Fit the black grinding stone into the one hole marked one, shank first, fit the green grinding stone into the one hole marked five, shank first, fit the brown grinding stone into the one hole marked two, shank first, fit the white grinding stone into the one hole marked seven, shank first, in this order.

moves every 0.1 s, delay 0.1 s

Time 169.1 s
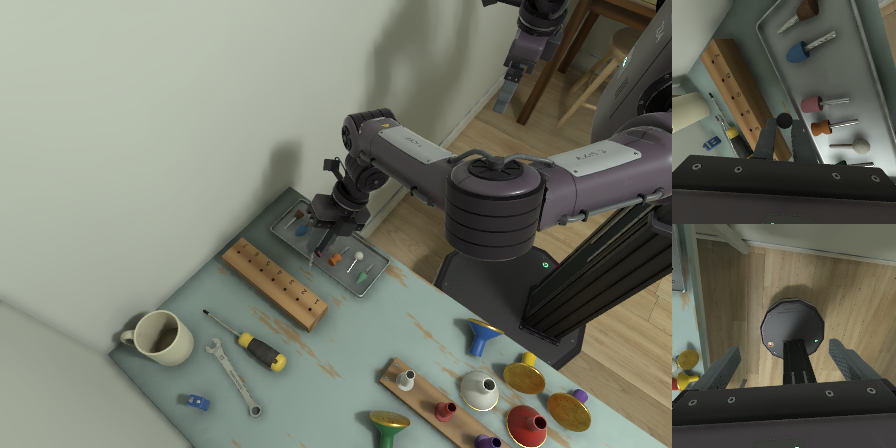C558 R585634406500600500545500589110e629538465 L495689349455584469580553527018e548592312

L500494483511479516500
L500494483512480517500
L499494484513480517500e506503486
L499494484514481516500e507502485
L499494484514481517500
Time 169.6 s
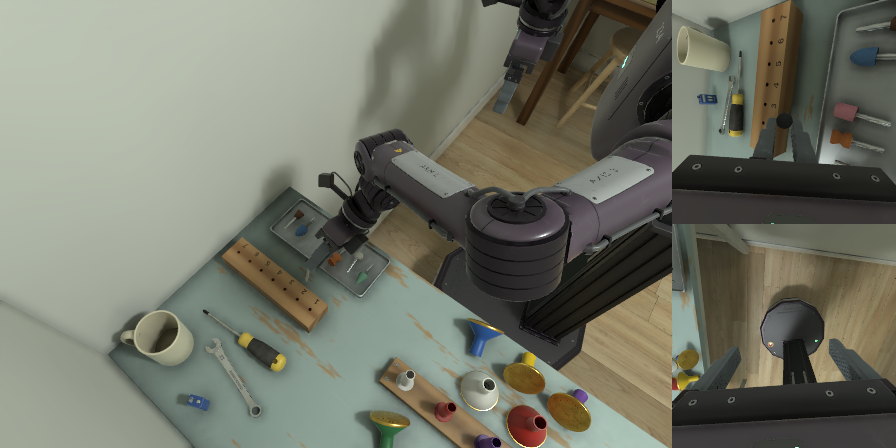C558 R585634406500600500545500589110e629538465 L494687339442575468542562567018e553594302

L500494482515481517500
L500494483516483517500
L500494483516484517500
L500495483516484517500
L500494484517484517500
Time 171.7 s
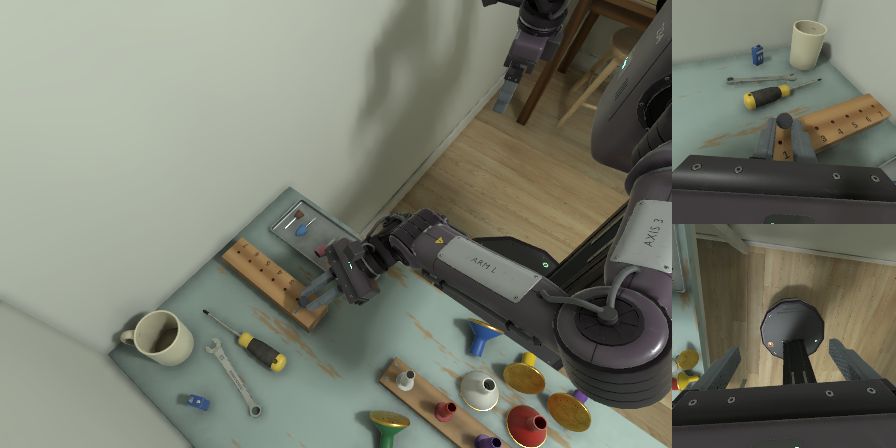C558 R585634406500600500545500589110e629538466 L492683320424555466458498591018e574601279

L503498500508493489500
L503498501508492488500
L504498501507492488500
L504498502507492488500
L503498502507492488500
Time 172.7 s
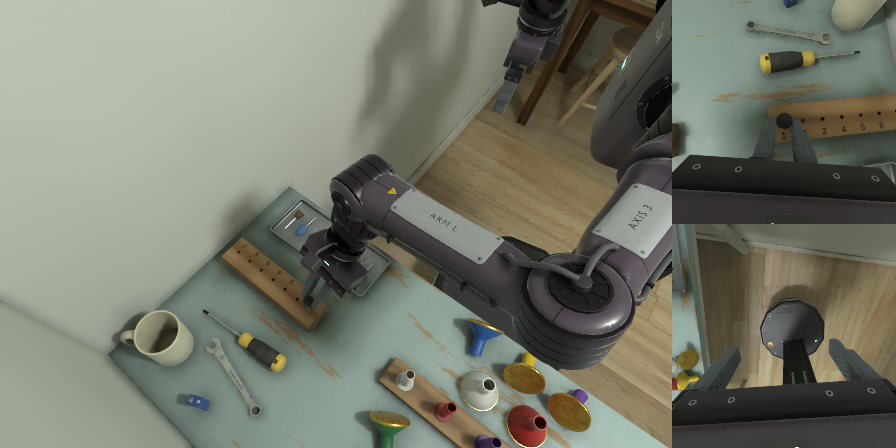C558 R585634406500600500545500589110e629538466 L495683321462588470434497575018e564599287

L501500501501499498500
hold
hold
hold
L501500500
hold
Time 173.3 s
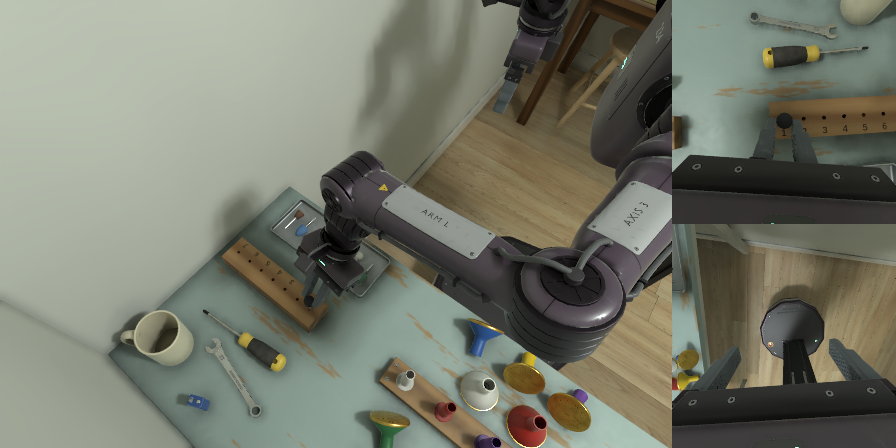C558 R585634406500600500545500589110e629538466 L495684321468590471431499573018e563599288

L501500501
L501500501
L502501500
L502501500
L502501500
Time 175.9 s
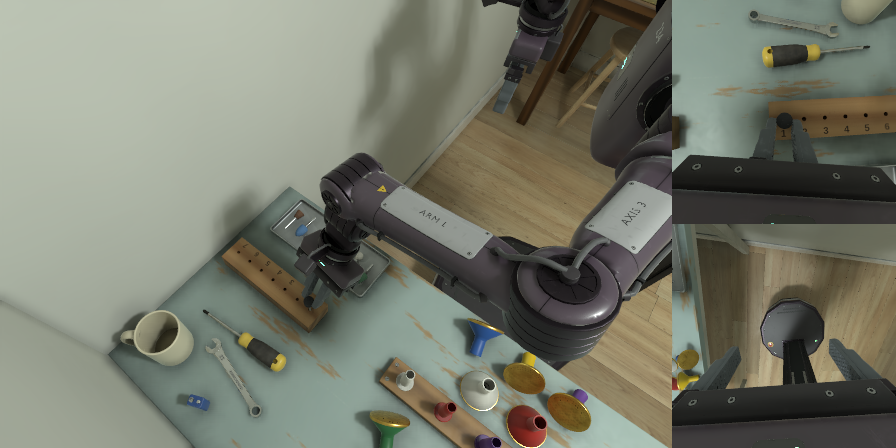C558 R585634406500600500545500589110e629538466 L495685321468590470431500573018e563599289

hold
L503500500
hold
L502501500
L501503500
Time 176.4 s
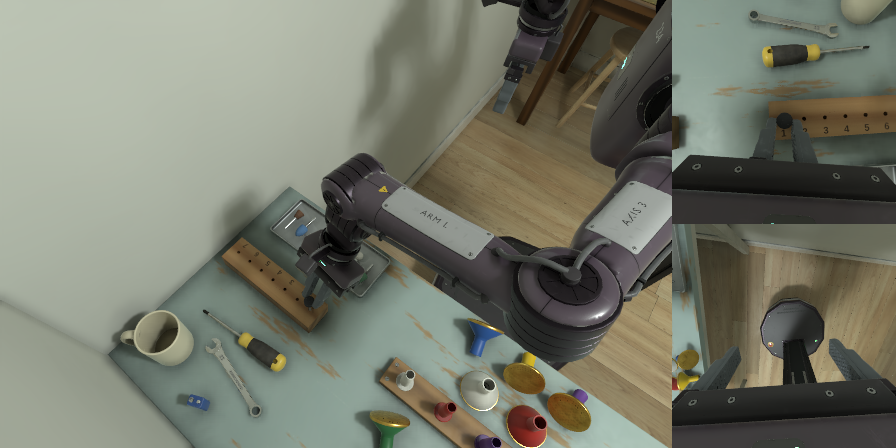C558 R585634406500600500545500589110e629538466 L495685321468590470431499573018e563599288

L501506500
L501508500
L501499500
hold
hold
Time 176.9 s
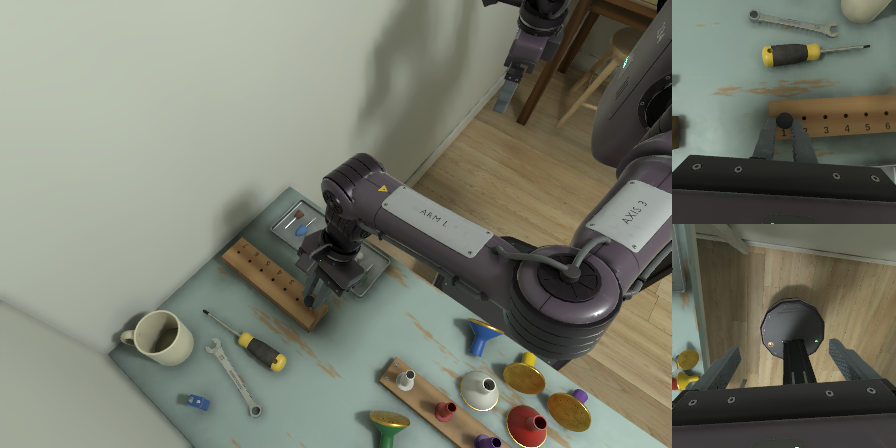C558 R585634406500600500545500589110e629538465 L495685321468590470431500573018e562599289

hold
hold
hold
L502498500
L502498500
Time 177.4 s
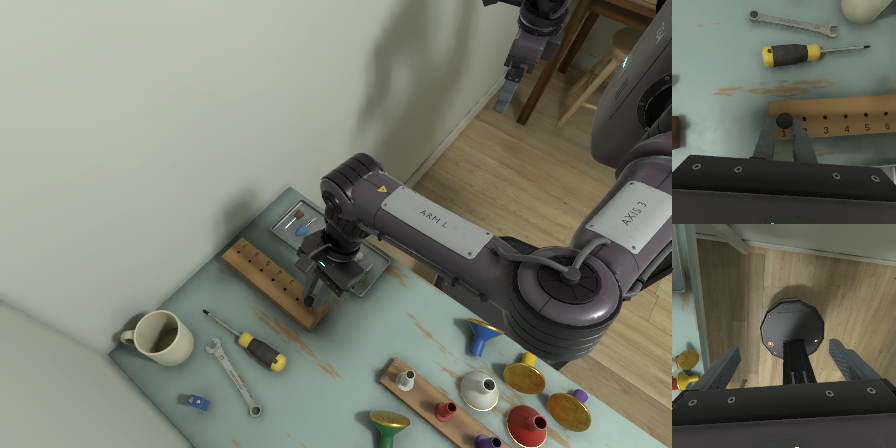C558 R586633406500600500545500589110e629538466 L495685321468590470431500573018e563599289

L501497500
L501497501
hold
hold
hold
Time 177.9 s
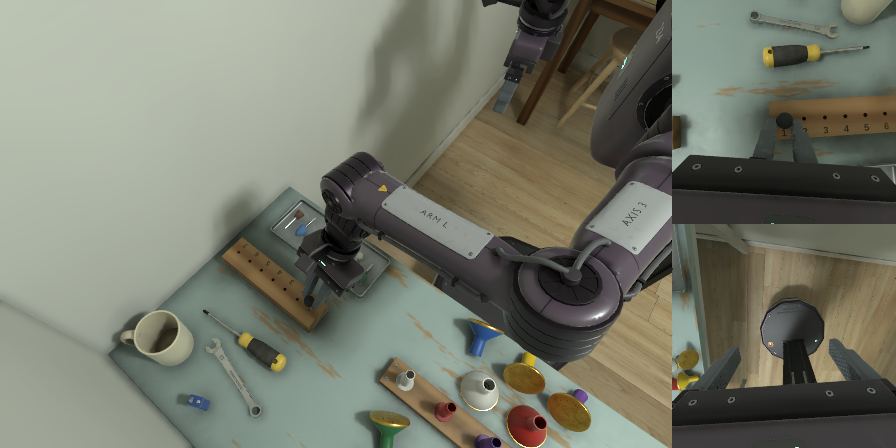C558 R585634406500600500545500589110e629538466 L495684321468590470431500573018e563599289

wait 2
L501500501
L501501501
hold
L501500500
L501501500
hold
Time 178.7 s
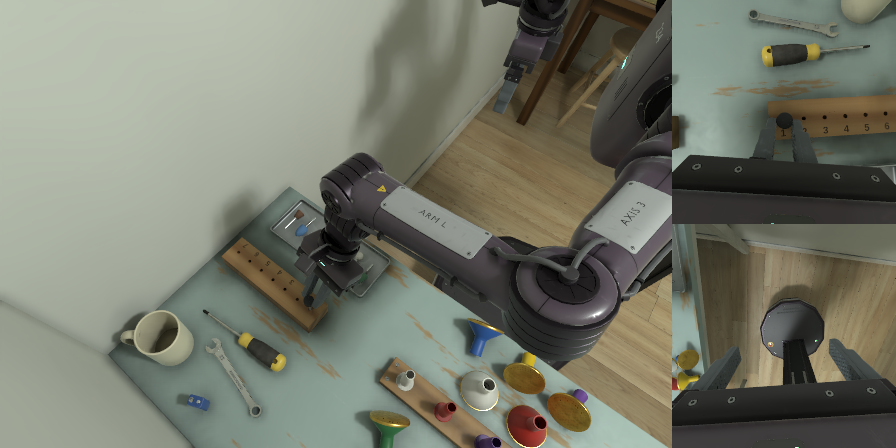C558 R585634406500600500545500589110e629538466 L495685321468590470431500573018e562599289

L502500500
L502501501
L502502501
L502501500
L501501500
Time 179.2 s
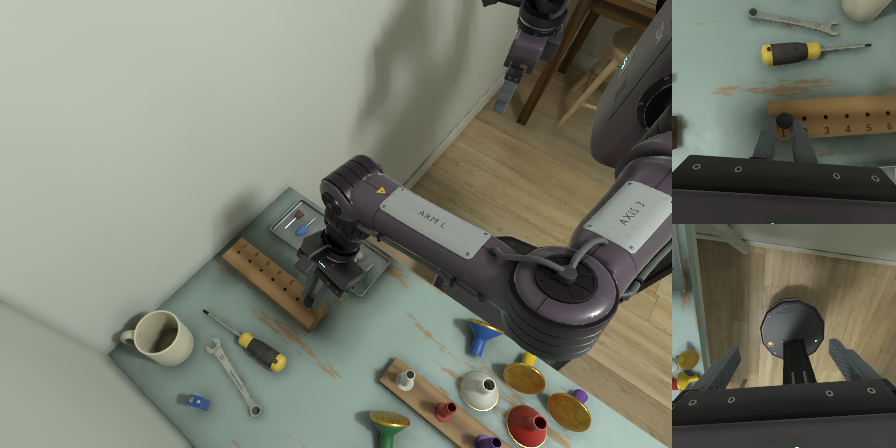C558 R585634406500600500545500589110e629538466 L495686321468590470431500573018e562600289

L501502500
L502503500
L502504500
L501504500
L501504501
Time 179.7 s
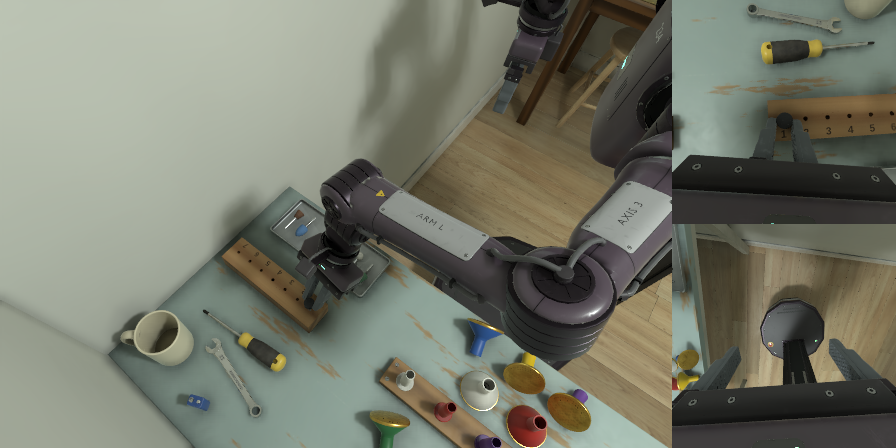C558 R585634406500600500545500589110e629538466 L495688321468590470431500573018e562600289

L501505501
L501505501
L501504501
L501503500
L501502500
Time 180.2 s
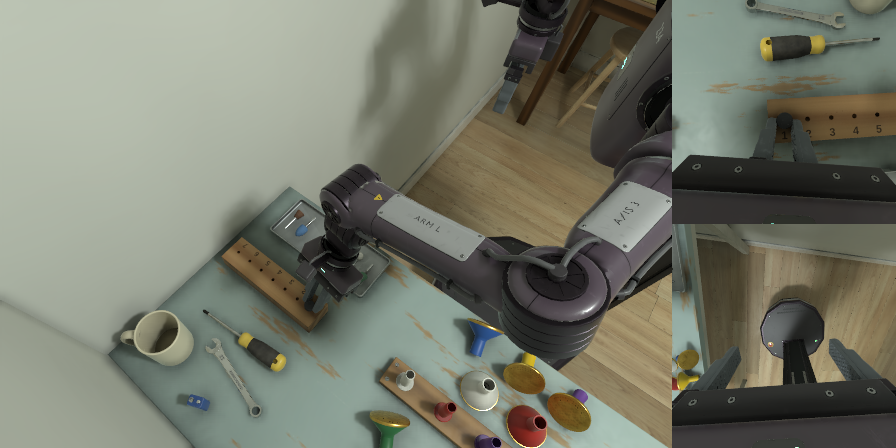C558 R585634406500600500545500589110e629538466 L495691321469590470431500573018e562601290

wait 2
L502500500500500500510
L502499501
hold
L501498500
L501497500
hold
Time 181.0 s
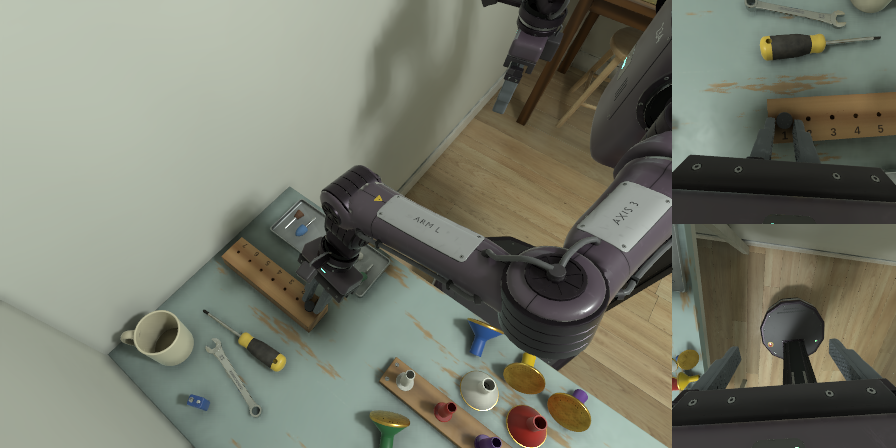C558 R585634406500600500545500589110e629538466 L495692321468590470431500573028e562601290

L502495501
L503493501501500500500
L504489503502500499500
L507486505503499498497
L513487509506498495500
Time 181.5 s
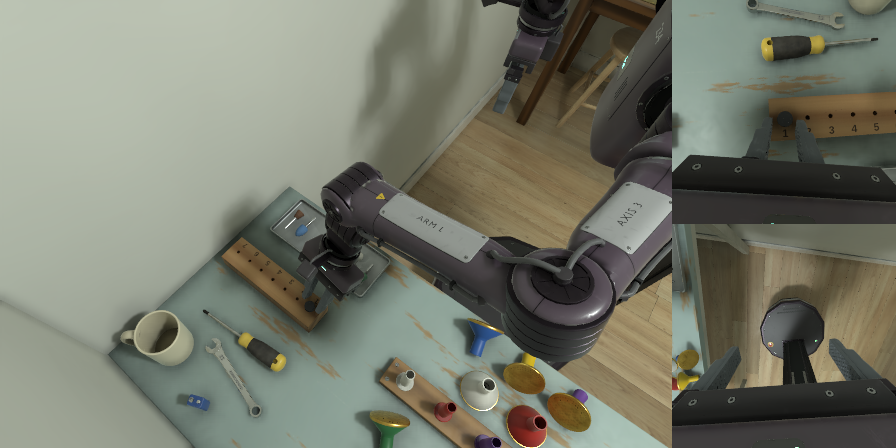C558 R585634406500600500545500589110e629538466 L495689322469591472431499573028e563600289

L519491513510497491500
L524498517514496487500
L528504519518495484500
L530508520519495483500
L530509519518495483500
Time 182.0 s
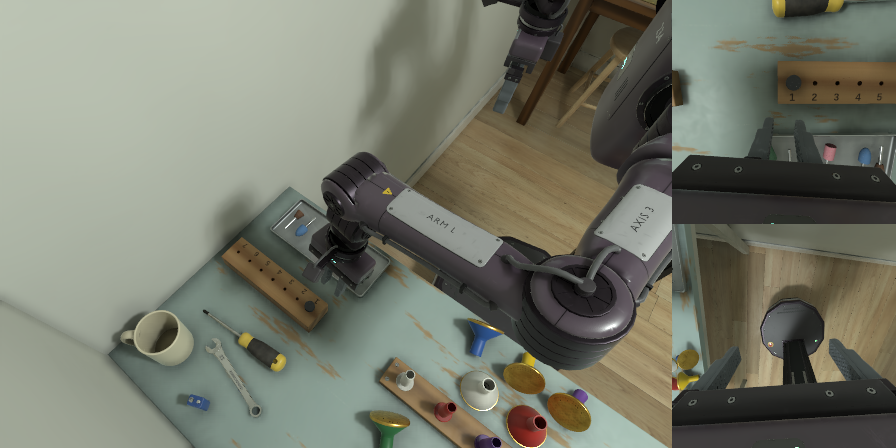C558 R585634406500600500545500589110e629538466 L506686329488599492426497567025e565599286

L525508517516495485500
L520508514513496487500
L514506510508498492500
L509504506504499496500
L505502502
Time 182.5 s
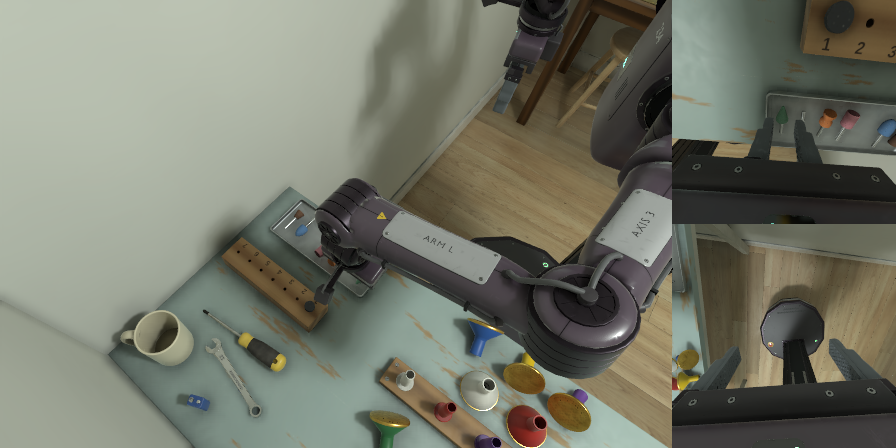C558 R585634406500600500545500589110e629538466 L518691338513597518421499561025e567601285

hold
hold
hold
hold
L502503501
L502507502
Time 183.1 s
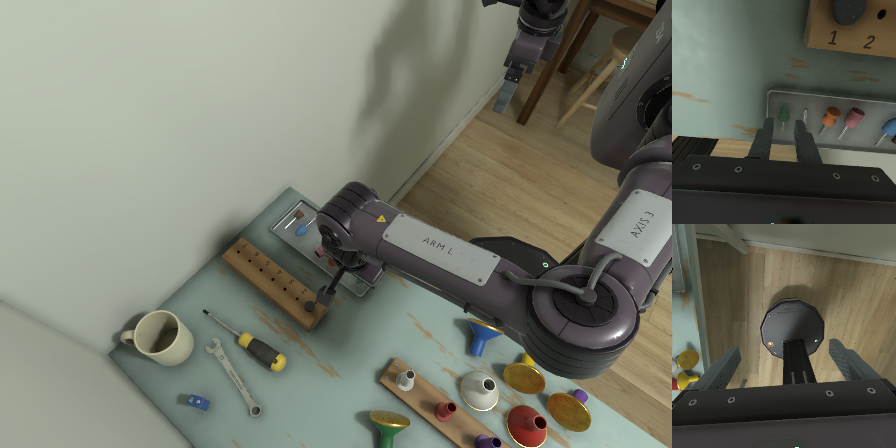C558 R585634406500600500545500589110e629538466 L519692338514597520421500561025e567601285

L503512504
L503515504500501500500
L504515503
L503512504e495501505
L503509503
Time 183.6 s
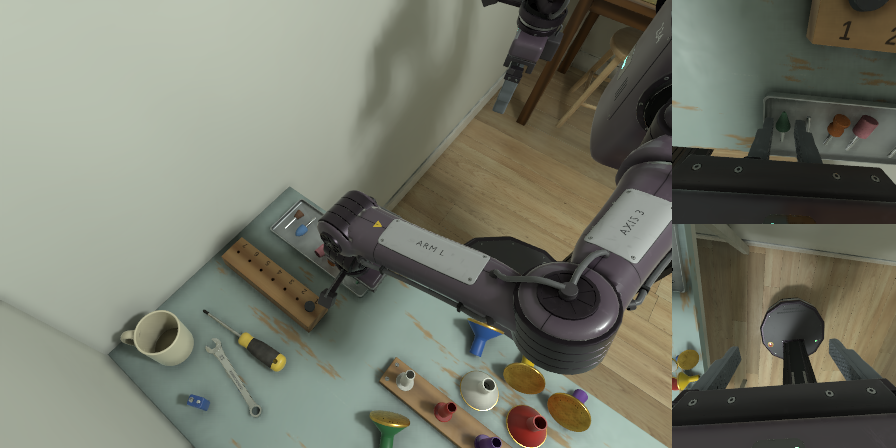C558 R585634406500600500545500589110e629538466 L520700340515597519421500561025e565603286

L502505502
hold
hold
L502499500500500500475
hold
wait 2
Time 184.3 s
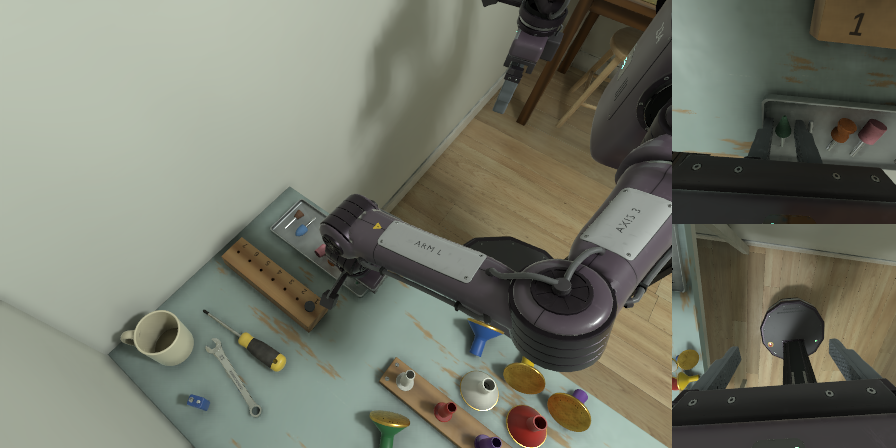C558 R585634406500600500545500589110e629538466 L520702340515597519421500561025e564603287

hold
hold
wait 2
L501495500
L500490500
L496485500498500503500
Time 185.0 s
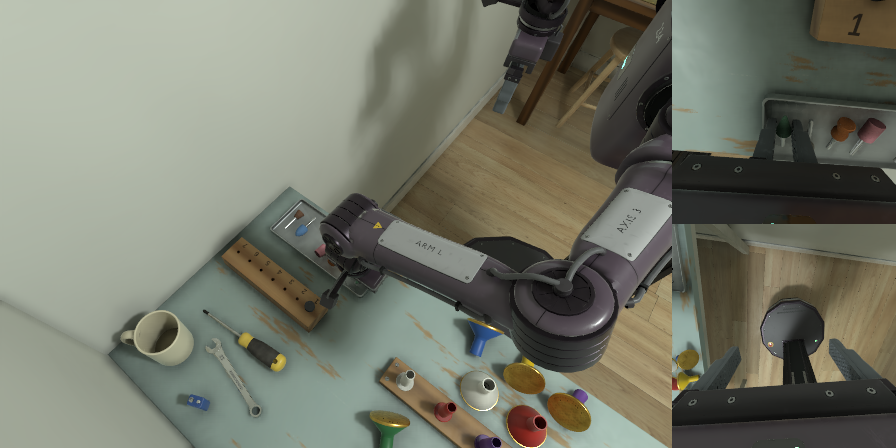C558 R585634406500600500545500589110e629538466 L520701340515597519421500561018e564603287

L491483500496501506500
L483483499493503511500
L476484500489504516500
L469487500485505519500
L464489501483505522500
